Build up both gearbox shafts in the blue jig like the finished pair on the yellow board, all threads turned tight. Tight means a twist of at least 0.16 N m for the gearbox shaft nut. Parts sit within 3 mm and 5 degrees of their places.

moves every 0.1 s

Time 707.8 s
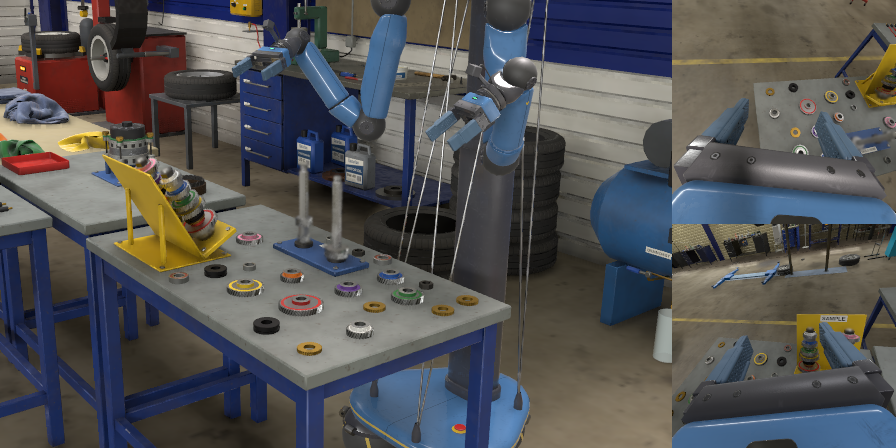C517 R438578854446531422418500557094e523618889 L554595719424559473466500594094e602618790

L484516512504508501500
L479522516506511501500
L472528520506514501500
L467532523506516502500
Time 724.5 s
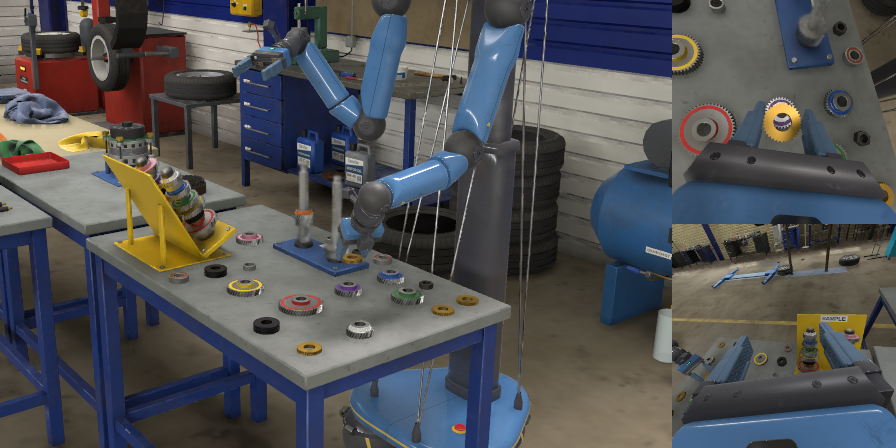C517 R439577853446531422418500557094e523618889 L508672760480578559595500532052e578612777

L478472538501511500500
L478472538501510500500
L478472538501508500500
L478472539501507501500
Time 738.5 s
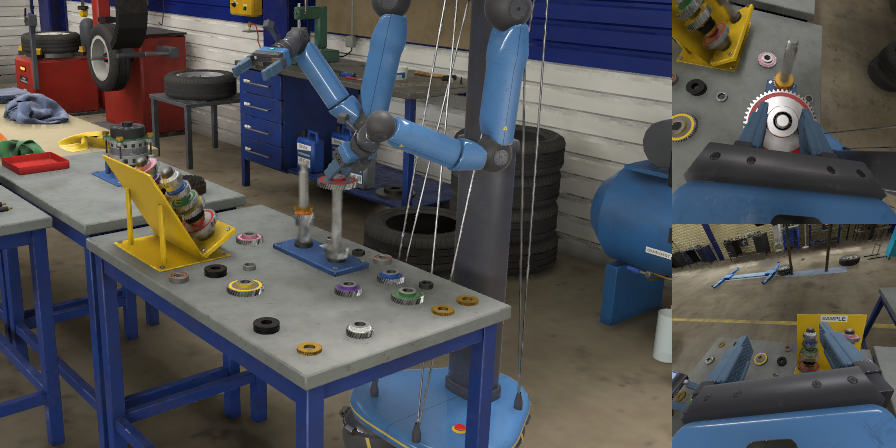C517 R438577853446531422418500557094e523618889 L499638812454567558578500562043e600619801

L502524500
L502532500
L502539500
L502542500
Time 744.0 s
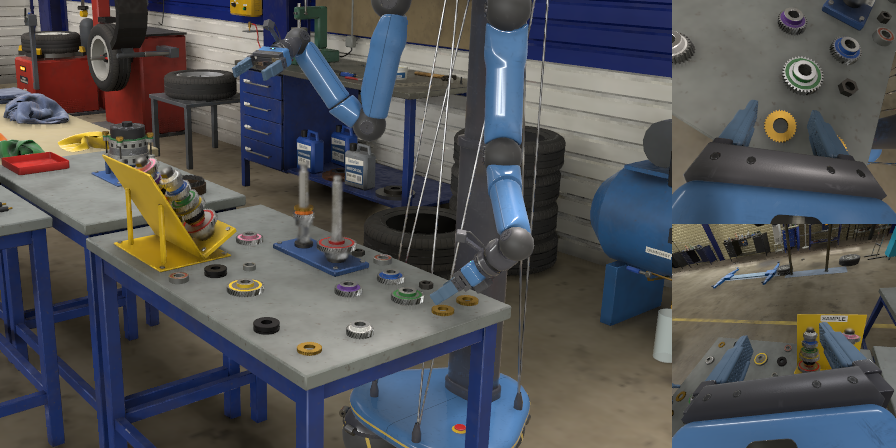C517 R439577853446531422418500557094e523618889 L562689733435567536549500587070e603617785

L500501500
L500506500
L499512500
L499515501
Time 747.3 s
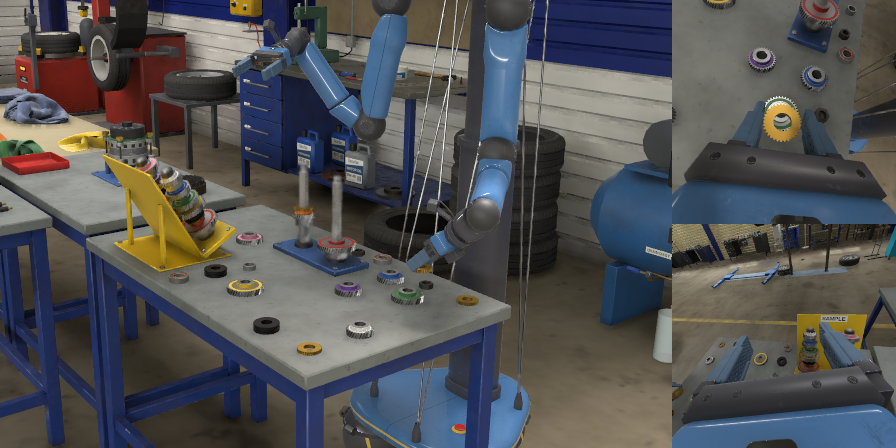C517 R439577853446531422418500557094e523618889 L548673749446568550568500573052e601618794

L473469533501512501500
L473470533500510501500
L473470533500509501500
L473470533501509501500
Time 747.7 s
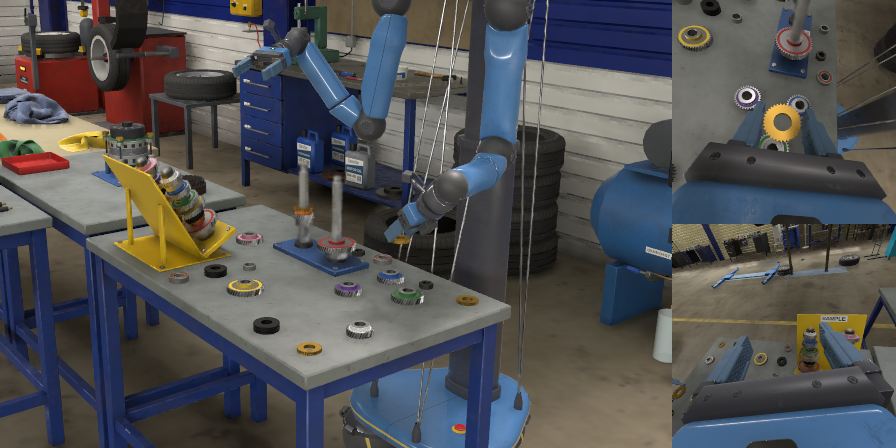C517 R439577853446531422418500557094e523618889 L536660763454568558578500562052e602619799

L474471533501508501500
L474471534501507501500
L474471535501506500500
L473470535501506500500
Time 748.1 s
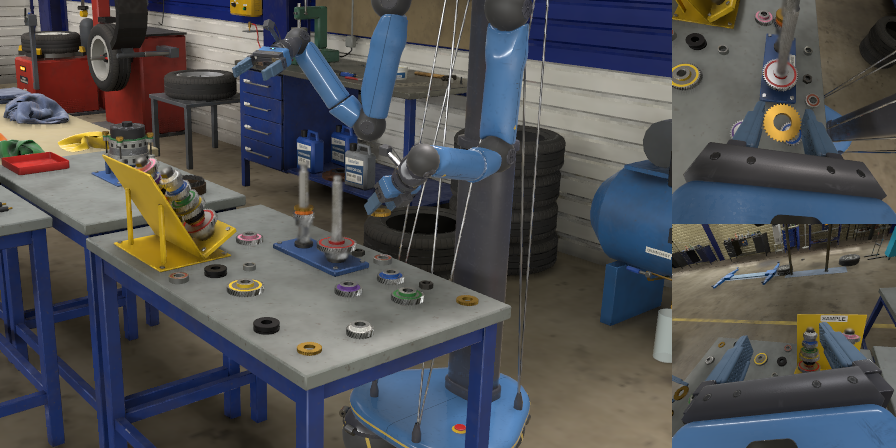C517 R439577853446531422418500557094e523618889 L524647778461567563585500553052e601619800

L473471534500505501500
L473472534500503501500
L473472535501502500500
L473474536
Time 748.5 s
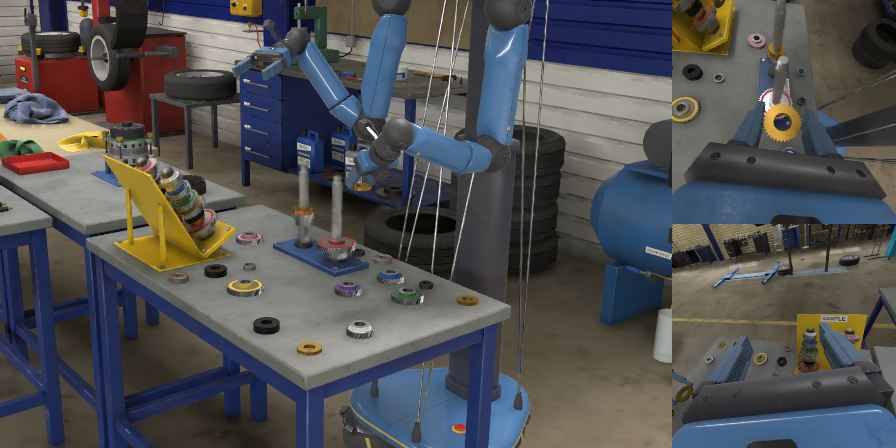C517 R439577853446531422418500557094e523618889 L512635794464567565587500549052e598619799

L472477536501500501500
L473482535
L476487532501498501500
L481495526500497500500
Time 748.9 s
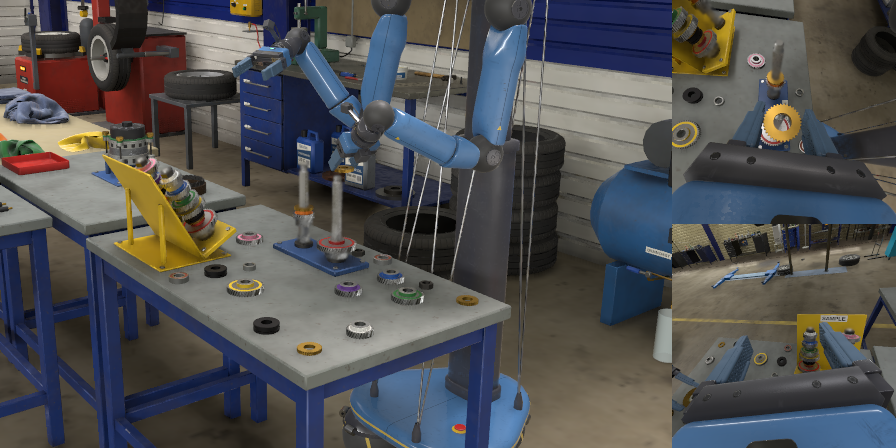C517 R439577854446531422418500557094e523618889 L502629809463567564587500550052e593618798

L486500518500497500500
L492504509
L497505502
L500503499
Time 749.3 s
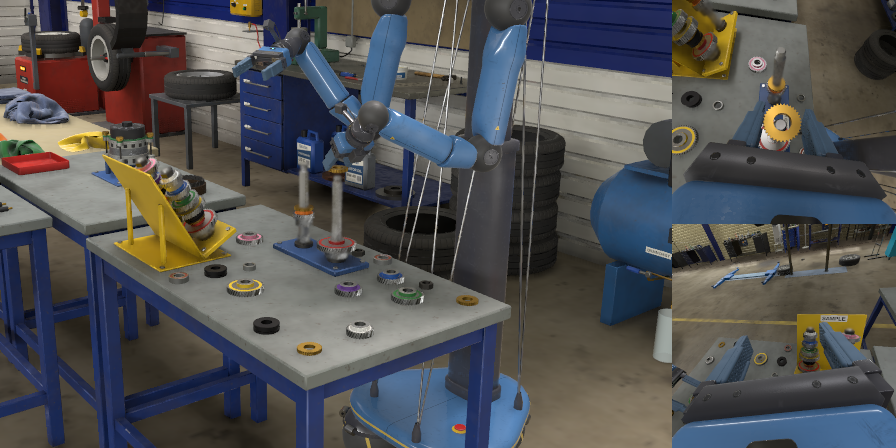C517 R439577854446531422418500557094e523618889 L499630812462567564586500552052e593618799

hold
hold
hold
L500506500
L500512500
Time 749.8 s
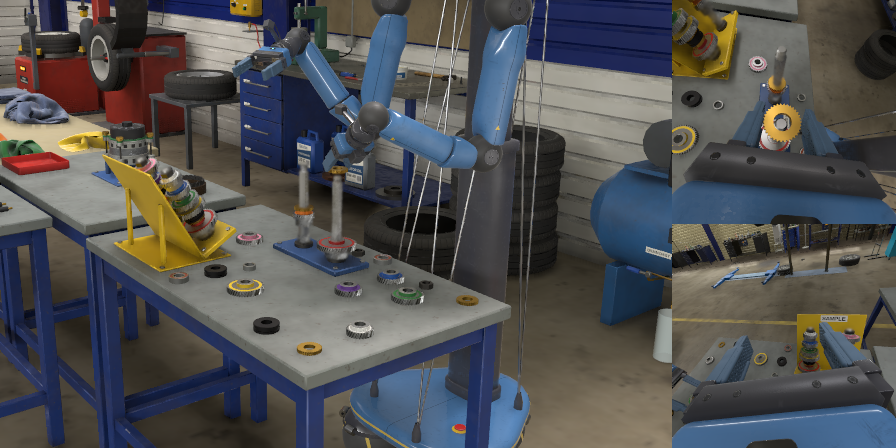C517 R439577854446531422418500557094e523618889 L499632812462567564586500552052e593618799

L500514500
L500514500
L500514500
L500515500
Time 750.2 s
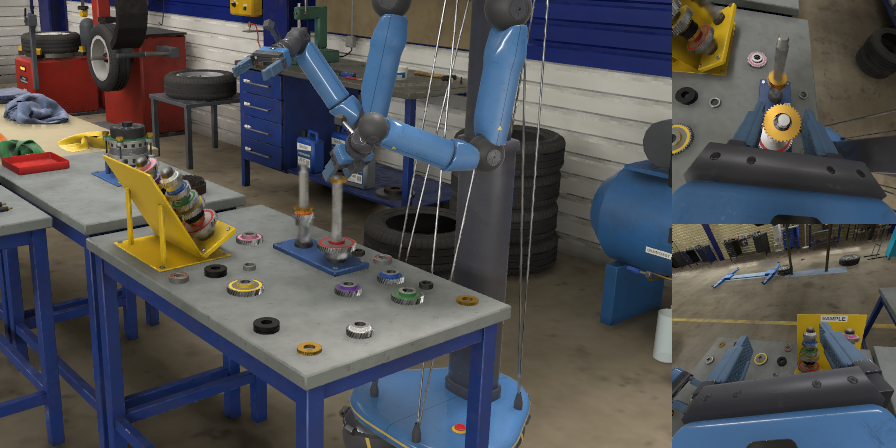C517 R439577853446531422418500557094e523618889 L499638812462567564586500552052e595618799

L500517500
L500522499
L500529499
L500536499
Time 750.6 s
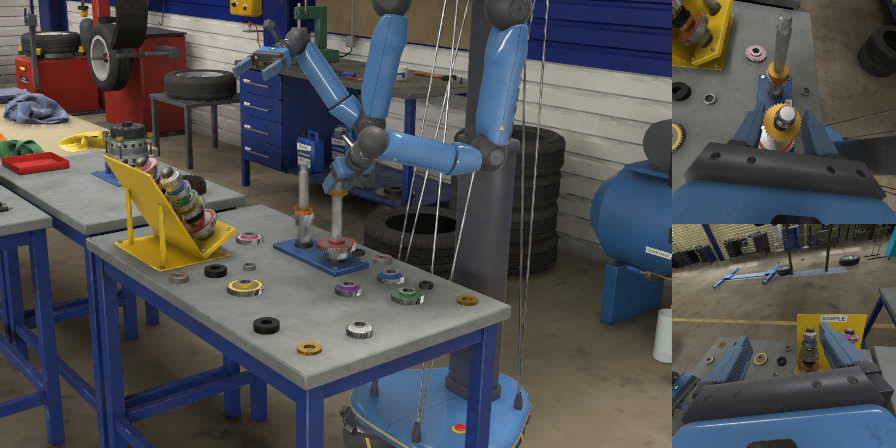C517 R439577854446531422418500557094e523618889 L499648812462567564586500551052e596619800

L500540499
L500541499
L500541499
L500538499
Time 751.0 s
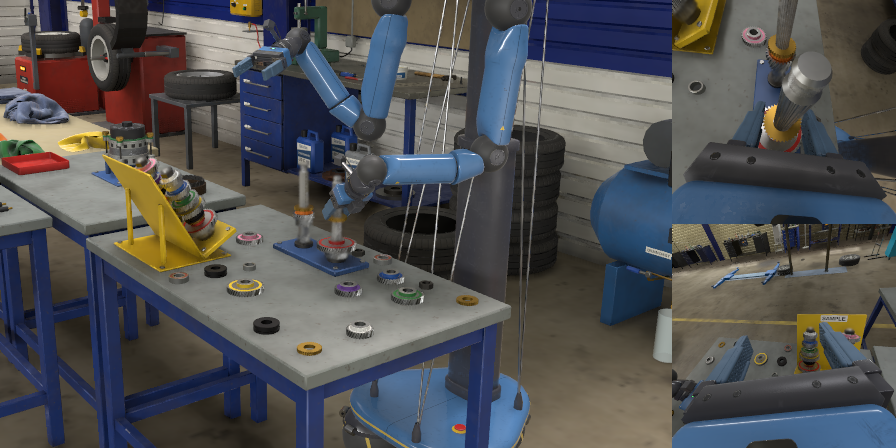C517 R439577854446531422418500557094e523618889 L499666812462567564586500551052e597619800

L500531499
L500524499
L500515499
L500508500500500500512
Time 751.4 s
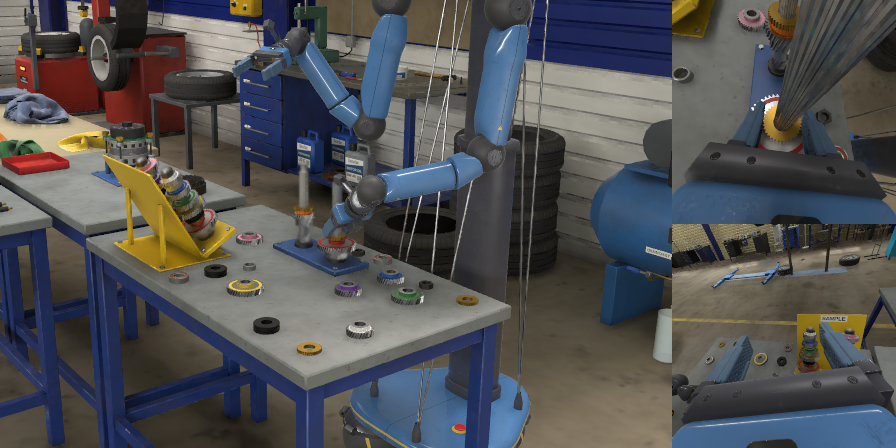C517 R439577854446531422418500557094e523618889 L499677812462567564586500552052e595618799

hold
hold
hold
hold
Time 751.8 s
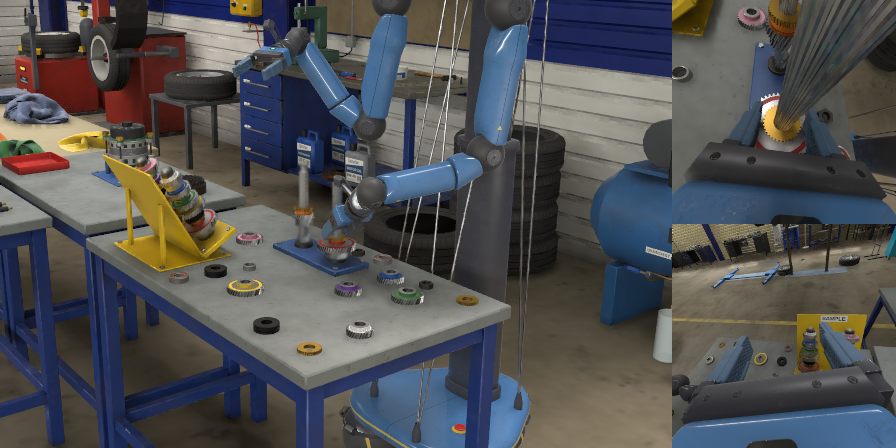C517 R439577854446531422418500557094e523618889 L499678812462567564586500552064e595618799

L500500500
hold
hold
L503494495500500501514
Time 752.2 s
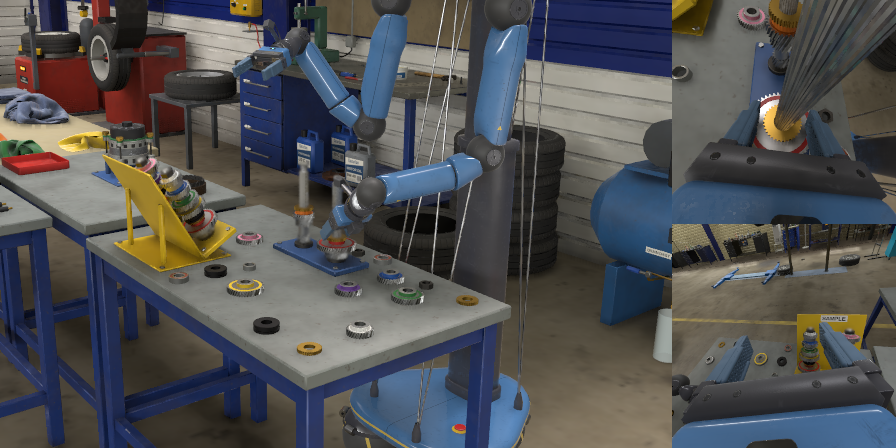C517 R439577854446531422418500557094e523618889 L499677812462567564586500552070e595618799

L506488489
L509484484
L508483481500498499500
L500486476500494499500
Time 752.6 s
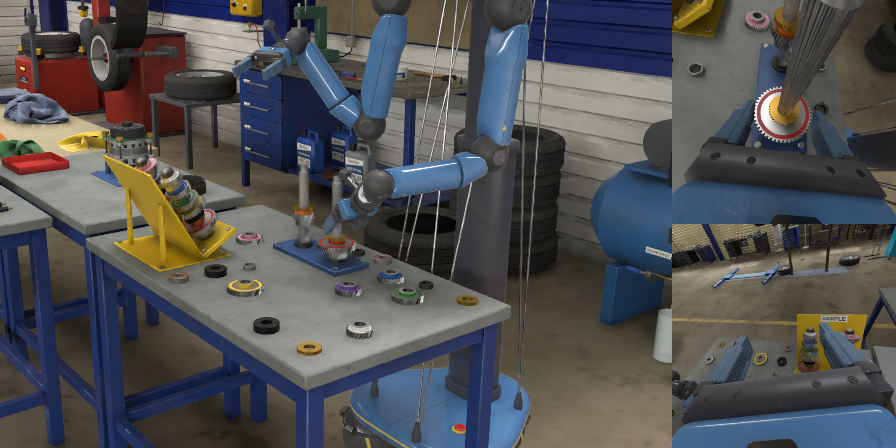C517 R439577853446531422417500557094e523618889 L502671805460567563584500554078e597619800

L492489471501490499500
L484490462501486499500
L480489454500483499500
L477489450500483500500
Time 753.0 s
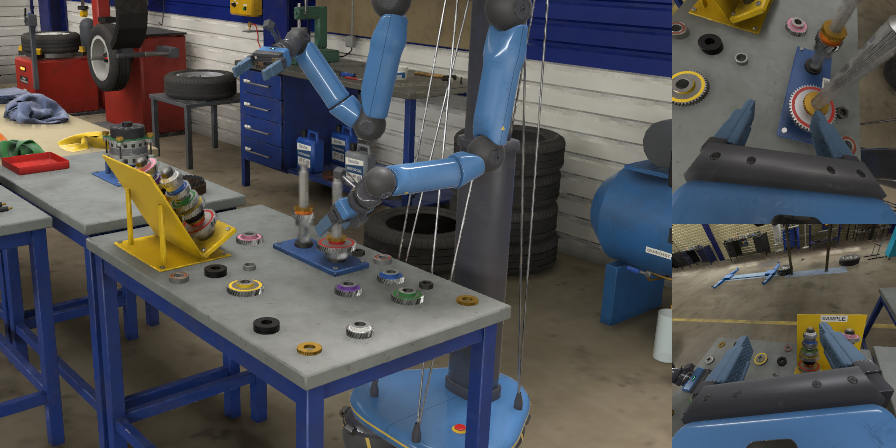C517 R439577854446531422418500557094e523618889 L496667790450567555573498569078e594618797

L477491450499483500500
L476491449499483500500
L476491449499484500500
L476492449499484500500
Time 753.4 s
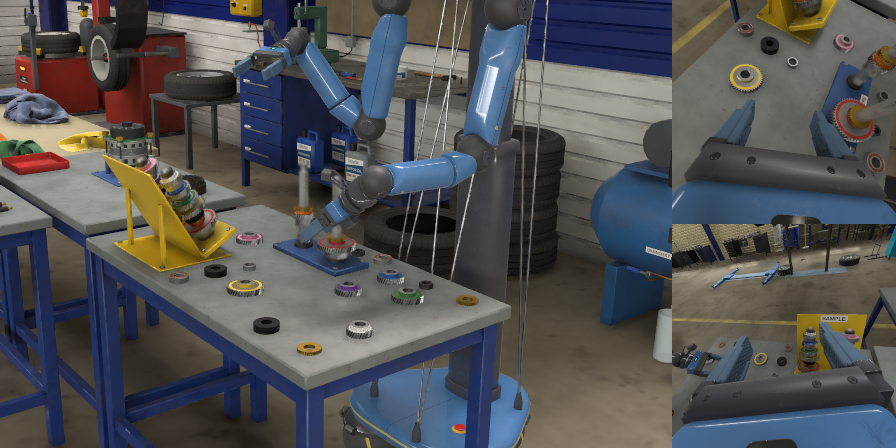C517 R439577854446531422418500557094e523618889 L485662764437567539551499586078e587616790

L476492449499484500500
L476491449499484500500
L477491449499484500500
L477491449500483500500
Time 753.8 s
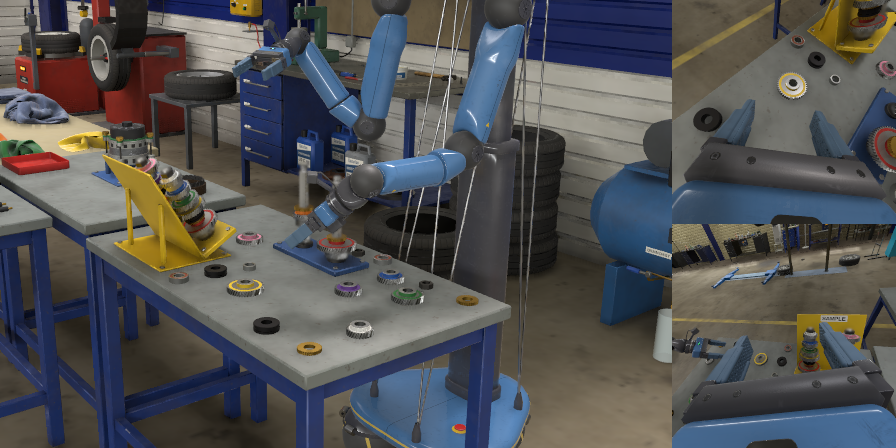C517 R439577853446531422418500557094e523618889 L474659742429567522529499596078e578613781

L478491449500483500500
L478491449500483500500
L478491450500483500500
L480490452499484500500
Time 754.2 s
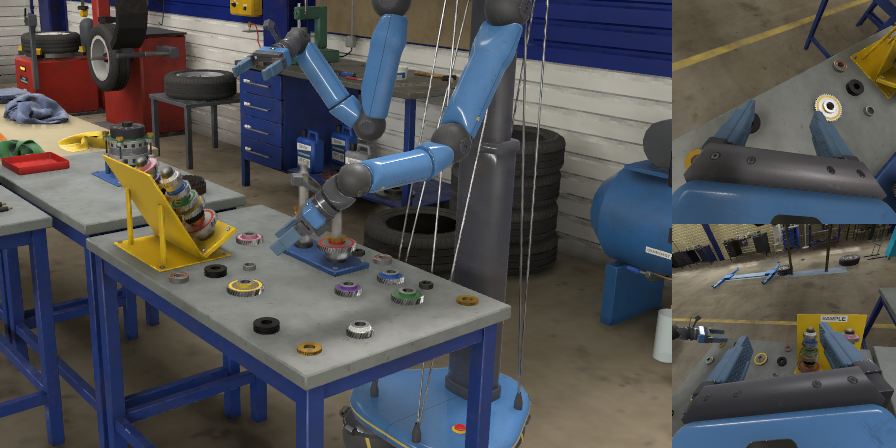C517 R439577853446531422418500557094e523618889 L466655722426567506507498600078e569606771

L482491456499485500500
L486492465499488500500
L490494474499491500500
L494496484499494500500
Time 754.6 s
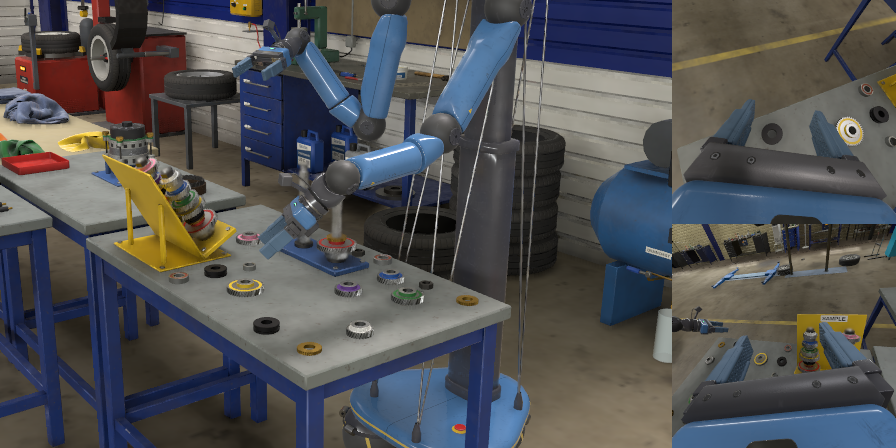C517 R439577853446531422418500557094e523618889 L459652705426567491487499599078e561599764

L497497492499496500500
L499498497
hold
L500500500
hold
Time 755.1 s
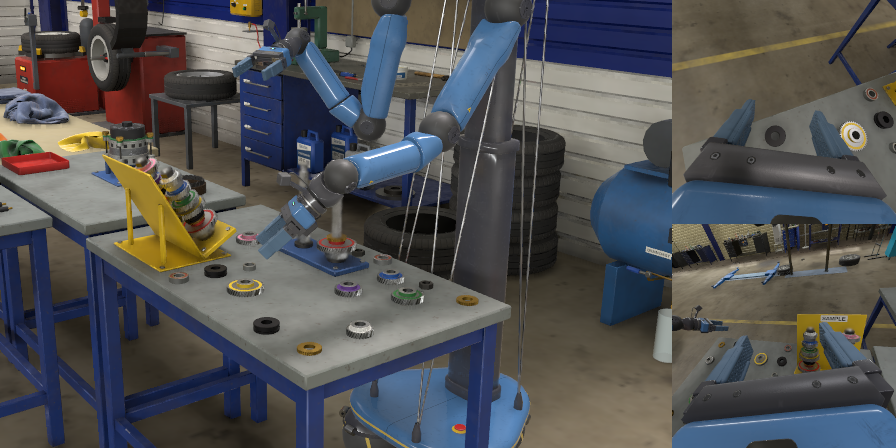C517 R439577853446531422418500557094e523618889 L459651703426567489485500599078e560598763

hold
R500503500e500503500 L500503500e500503500
R500509500e500509500 L500509500e500509500
R500516500e500516500 L500516500e500517500
R500521500e501520500 L500521500e500520500
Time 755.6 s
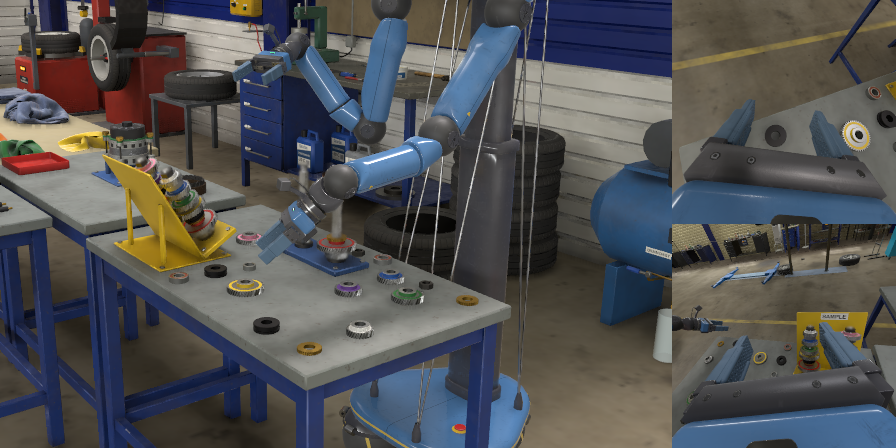C517 R439581854446531422418500557094e524622889 L459655703426567489485500599078e560601763

R500525500e504521499 L500526500e499520499
R500524500e504521499 L500525500e499520499
R501521500e501521500 L500521501e500521500
R501520500e500521500 L500519501e500521500
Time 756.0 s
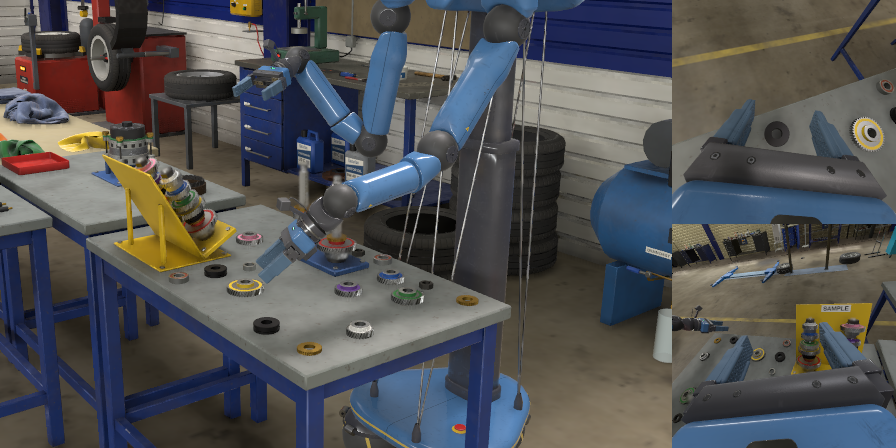C517 R439592853446531422418500557094e525631889 L459666703426567489485500599078e560610763

R501520501e500520500 L501519500e500521500
R500520501e500520500 L501520500e500520500
R500519500e500520500 L500520500e500520500
R500519500e499520500 L500520500e500520500
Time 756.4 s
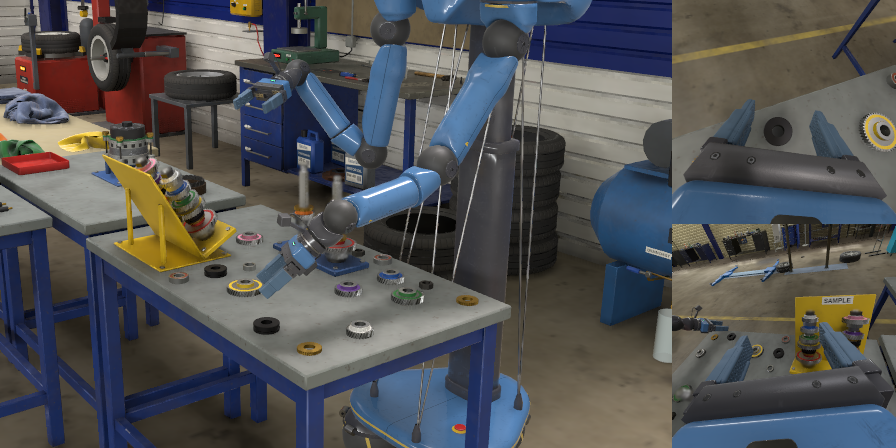C517 R439600854446531422418500557094e525640889 L459674703426567489485500599078e560619763

R500520500e500520500 L500519500e500520500
R500520500e500520500 L500519500e500520500
R501519500e499520500 L500519500e500520500
R501519500e499520500 L500519500e500521500
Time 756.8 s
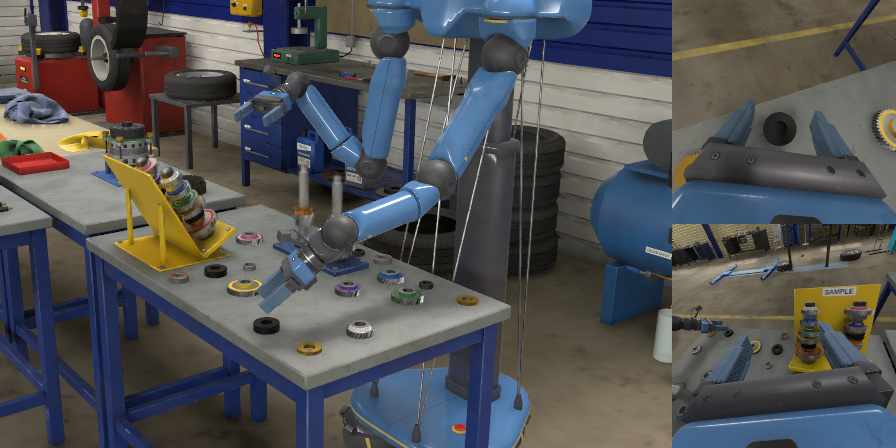C517 R439610854446531422418500557094e525649889 L459684703426567489485500599078e560628762

R500516500e496520501 L500516500e501522501
R500510500e494516501 L500511500e501519501
R500504500
hold
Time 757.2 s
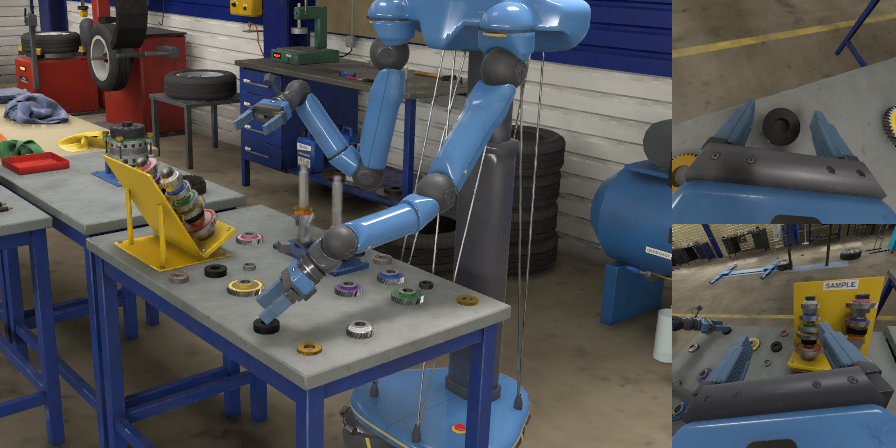C517 R439615853446531422418500557094e523655889 L459689703426567489485500599078e560635763

hold
hold
hold
L501507501
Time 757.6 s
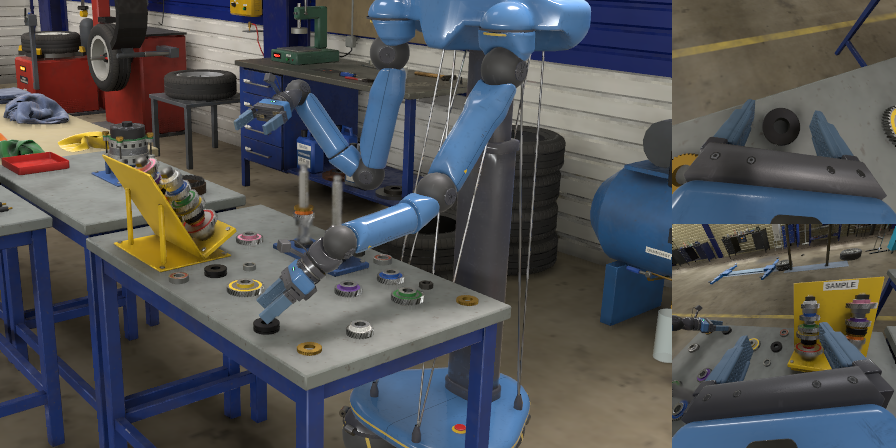C517 R439615853446531422418500557094e523655889 L459689703426567489485500599078e560635763

L502514502
L502516502
L501514500
L500510500
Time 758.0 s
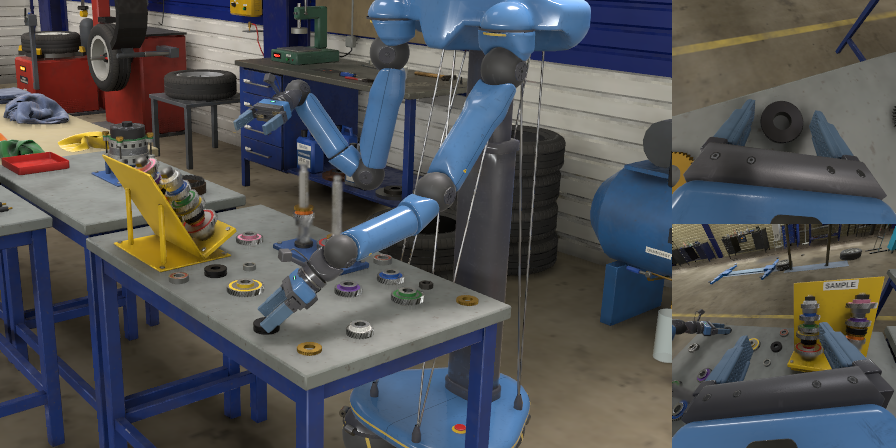C517 R439615853446531422418500557094e523655889 L459695704426567489485500599078e559634762

L500506500
hold
hold
L500499500500501500460
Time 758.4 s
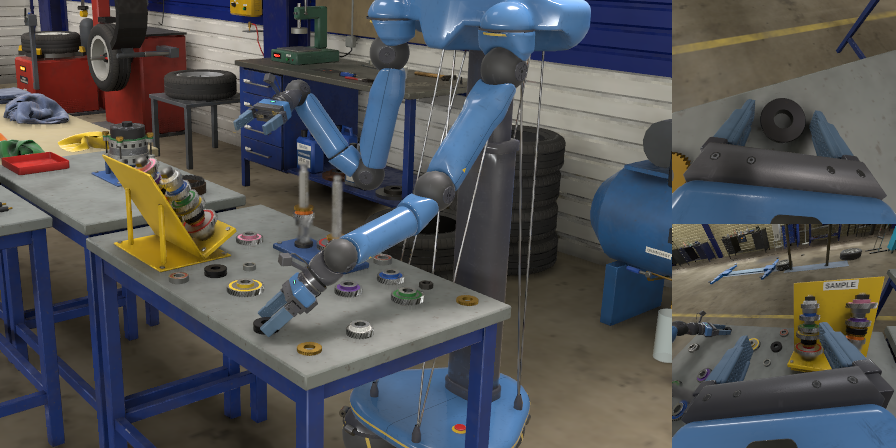C517 R439615853446531422418500557094e523655889 L459697704426567489485500599078e559634762

L500499500500501500460
L500500500500500500460
L500500500
L500500500500500500460
